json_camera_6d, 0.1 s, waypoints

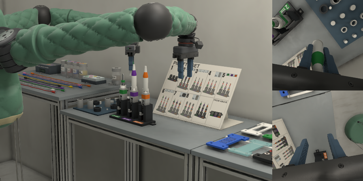R 203 -65 1861, 0 98 21, -71 15 -69, 46. L -25 -119 2331, 1 98 21, 13 -21 97, 23. Camera 591, 0 -98 -20
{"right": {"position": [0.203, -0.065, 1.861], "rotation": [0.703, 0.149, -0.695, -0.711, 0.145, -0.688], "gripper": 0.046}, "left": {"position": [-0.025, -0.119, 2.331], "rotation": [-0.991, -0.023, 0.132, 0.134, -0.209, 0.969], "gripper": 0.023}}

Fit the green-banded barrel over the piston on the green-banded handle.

{"right": {"position": [0.203, -0.065, 1.863], "rotation": [0.703, 0.139, -0.697, -0.711, 0.146, -0.688], "gripper": 0.046}, "left": {"position": [-0.049, -0.145, 2.262], "rotation": [-0.992, -0.024, 0.121, 0.123, -0.210, 0.970], "gripper": 0.000}}
